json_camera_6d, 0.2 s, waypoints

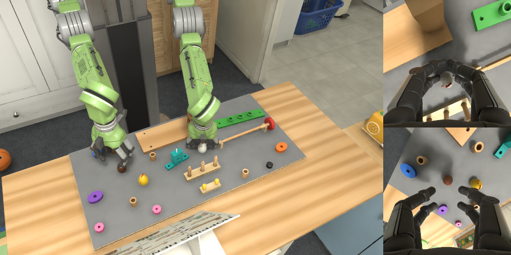R -239 91 927, -4 66 75, 93 30 -21, 44, tips 18 -30 146, 18 30 146, -18 29 147, -18 -29 147. L 37 52 1064, 1 44 90, 100 1 -2, 0, tips 18 6 146, 18 -7 146, -18 -21 146, -18 22 147. Base. Camera 869, 2 -66 -75
{"right": {"position": [-0.239, 0.091, 0.927], "rotation": [0.368, -0.688, 0.626, 0.929, 0.304, -0.212], "gripper": 0.044, "thumb": [0.018, -0.030, 0.146], "index": [0.018, 0.030, 0.146], "middle": [-0.018, 0.029, 0.147], "ring": [-0.018, -0.029, 0.147]}, "left": {"position": [0.037, 0.052, 1.064], "rotation": [0.012, -0.896, 0.444, 1.000, 0.005, -0.017], "gripper": 0.000, "thumb": [0.018, 0.006, 0.146], "index": [0.018, -0.007, 0.146], "middle": [-0.018, -0.021, 0.146], "ring": [-0.018, 0.022, 0.147]}, "base": [0.000, 0.000, 0.000]}

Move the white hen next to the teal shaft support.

{"right": {"position": [-0.239, 0.091, 0.927], "rotation": [0.368, -0.688, 0.626, 0.929, 0.305, -0.211], "gripper": 0.043, "thumb": [0.018, -0.030, 0.146], "index": [0.018, 0.030, 0.146], "middle": [-0.018, 0.030, 0.147], "ring": [-0.018, -0.030, 0.147]}, "left": {"position": [0.036, 0.054, 1.066], "rotation": [0.008, -0.895, 0.445, 1.000, -0.006, -0.029], "gripper": 0.000, "thumb": [0.018, 0.004, 0.144], "index": [0.018, -0.004, 0.144], "middle": [-0.018, -0.016, 0.145], "ring": [-0.018, 0.017, 0.145]}, "base": [0.000, 0.000, 0.000]}
